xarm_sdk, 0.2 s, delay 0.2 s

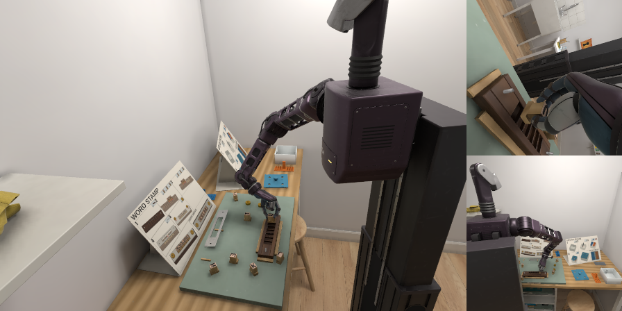R 253 -272 89, -3 49 -87, -97 21 15, 19, tips 13 22 104, 20 54 105, 5 54 105, -8 34 48, -18 34 43. Base. Camera 324 617 835, 6 -89 -45, -99 -1 -11
arm.set_servo_cartesian([253.3, -271.7, 89.4, 170.0, 28.0, -107.0])
arm.set_gripper_position(201)
arm.move_thumb(12.9, 22.2, 104.2)
arm.move_index(19.8, 53.7, 105.3)
arm.move_middle(4.6, 53.9, 105.2)
arm.move_ring(-8.0, 34.4, 47.6)
arm.move_little(-18.0, 34.0, 43.3)
base.move(0.0, 0.0, 0.0)

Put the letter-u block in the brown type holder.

arm.set_servo_cartesian([253.6, -268.5, 84.7, 169.9, 28.1, -105.0])
arm.set_gripper_position(42)
arm.move_thumb(14.7, 39.7, 98.7)
arm.move_index(18.2, 44.3, 102.2)
arm.move_middle(4.4, 45.7, 102.1)
arm.move_ring(-8.1, 34.3, 47.4)
arm.move_little(-17.9, 34.8, 42.4)
base.move(-0.1, 0.0, 0.0)
